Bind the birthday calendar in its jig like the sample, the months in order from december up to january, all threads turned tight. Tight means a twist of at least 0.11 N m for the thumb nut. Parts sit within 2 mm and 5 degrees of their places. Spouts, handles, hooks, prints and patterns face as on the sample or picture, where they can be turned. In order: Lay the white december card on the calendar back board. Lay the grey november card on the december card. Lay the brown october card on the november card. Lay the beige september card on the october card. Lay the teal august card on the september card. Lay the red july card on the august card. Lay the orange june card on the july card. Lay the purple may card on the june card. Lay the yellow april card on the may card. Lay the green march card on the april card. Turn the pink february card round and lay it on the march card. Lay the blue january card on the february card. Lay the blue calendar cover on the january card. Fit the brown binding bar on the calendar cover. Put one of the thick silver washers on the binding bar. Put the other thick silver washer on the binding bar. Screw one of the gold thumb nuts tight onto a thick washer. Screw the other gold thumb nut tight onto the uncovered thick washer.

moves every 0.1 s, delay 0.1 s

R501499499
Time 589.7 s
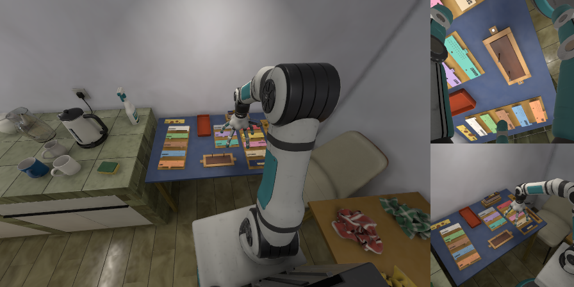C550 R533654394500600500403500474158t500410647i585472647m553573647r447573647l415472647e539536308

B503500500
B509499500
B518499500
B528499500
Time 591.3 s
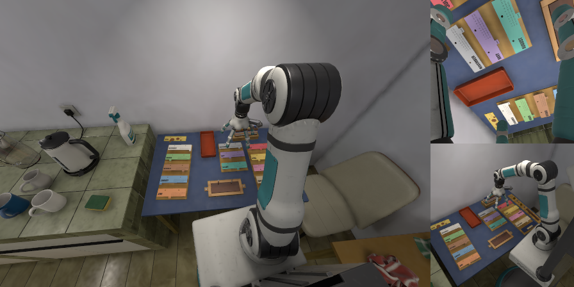C551 R533654393500600500403500474158t500410647i585472647m553573647r447573647l415472647e540535307

hold
hold
hold
hold
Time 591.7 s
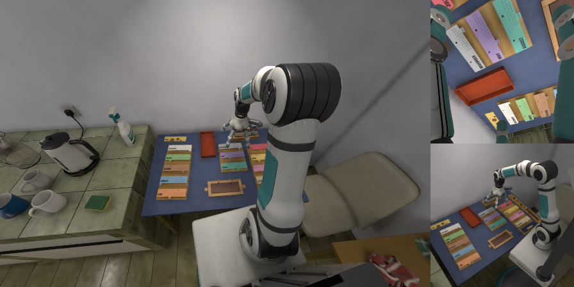C550 R533654393500600500403500474158t500410647i585472647m553573647r447573647l415472647e539536309

hold
hold
hold
R501500499
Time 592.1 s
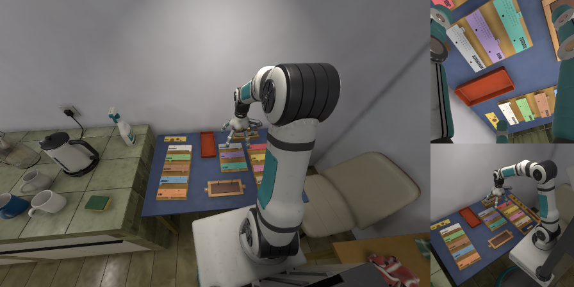C550 R533654393500600500403500474158t500410647i585472647m553573647r447573647l415472647e539536308

R501506499e500507501
R501514499e500516500
R501521499e500522501
R500523499e500522502
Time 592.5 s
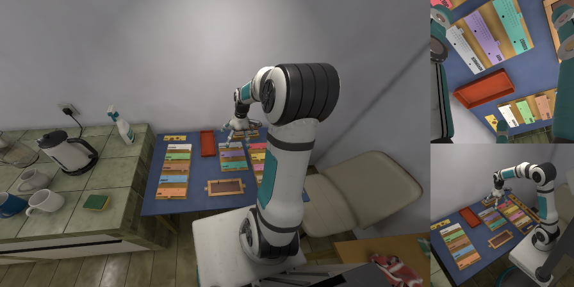C550 R533655393500600500403500474158t500410647i585472647m553573647r447573647l415472647e539535309

R500523499e500521502
R501519499e500520500
R501511499e500516498
hold
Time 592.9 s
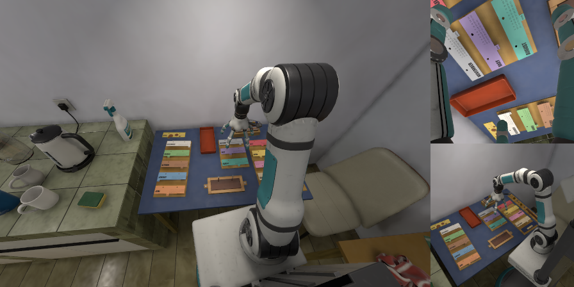C550 R533655393500600500403500474158t500410647i585472647m553573647r447573647l415472647e539535309

hold
hold
hold
hold
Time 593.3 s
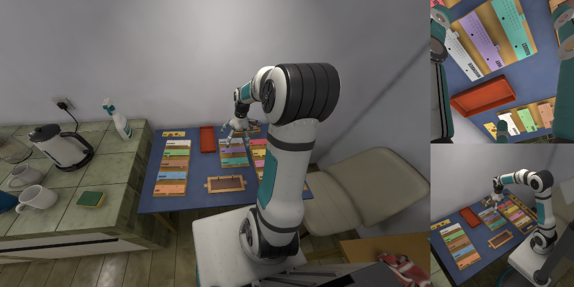C550 R533654394500600500403500474158t500410647i585472647m553573647r447573647l415472647e539536309

Ri501500499l499500499
Ri508498496l492498496
Ri516495491l484495491
Ri523492486l477492486
Ri517494489l483494489
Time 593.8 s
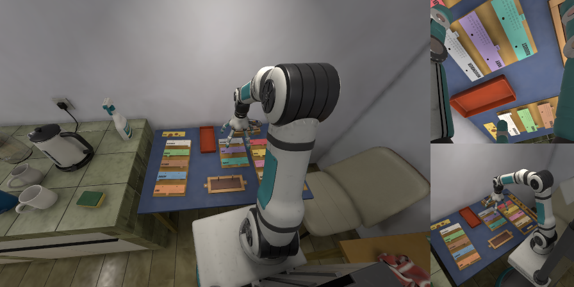C550 R533655393500600500403500474158t500410647i601467639m553573647r447573647l399467639e539536309

Ri512496491l488496491
hold
hold
hold
R492502502500505500500t500503500m498498500r502498500
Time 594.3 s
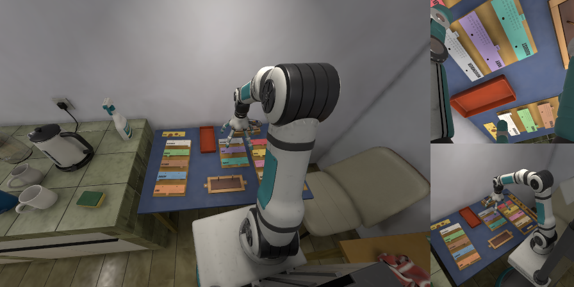C550 R533655393500600500403500474158t500410647i612464630m553573647r447573647l388464630e539536309

R482504505500510500500t500507500m496495500r504495500
R473507508500514500500t500509500m495493500r505493500
R467509510500517500500t500510500m494492500r506492500
R464510510500518500500t500509500m494491500r506491500
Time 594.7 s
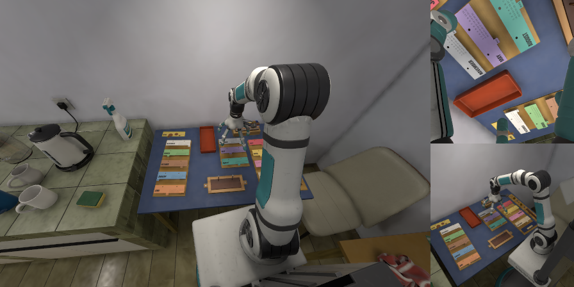C550 R524657396500600499400500490147t500419647i612464630m548566647r452566647l388464630e535539314

R464509510501519500500t500507500m494491500r506491500
R464509510501519501500t500505500m494491500r506491500
R465509511500519501500t500505500m494491500r506491500
R465510511500519501500t500506500m494491500r506491500
